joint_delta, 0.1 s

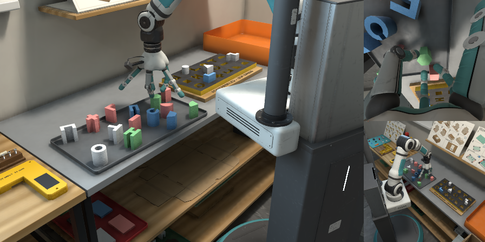R joints -34 24 113 0 43 79, 462 276 857, 0 0 -100, 70 -71 0, 45, tips 0 -30 146, 113 -36 129, 18 25 147, -18 24 147, -111 -36 131. Torso joints 604. Base. Camera -677 764 1410, 78 -41 -48, -47 -88 -2

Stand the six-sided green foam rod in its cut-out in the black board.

R500516501500484505499t500500500i500500500m500499500r500500500l497499497 B500500500
